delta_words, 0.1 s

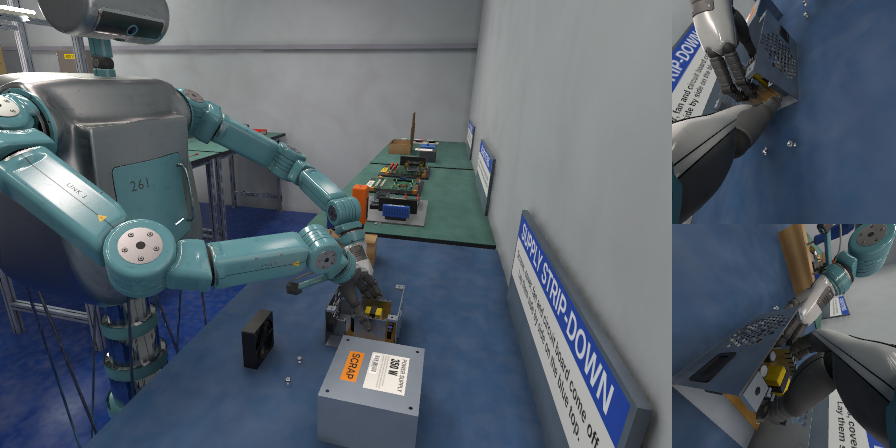R 81 453 733, 49 87 -13, 25 0 97, 77, tips 15 0 124, 21 91 125, 4 93 125. L 72 507 887, 14 98 13, -34 -8 94, 31, tips 55 -104 74, 27 -144 96, 5 -155 98. Base. Camera 500, 1 33 94, 100 -2 0

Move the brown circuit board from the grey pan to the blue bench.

R right 2 down 1 near 1 tipaway 0 close 16t500499500i500499500m500494500 L left 4 down 16 away 6 tipaway 5 tipleft 2 close 15t500500500i502509509m503509510 B500500500
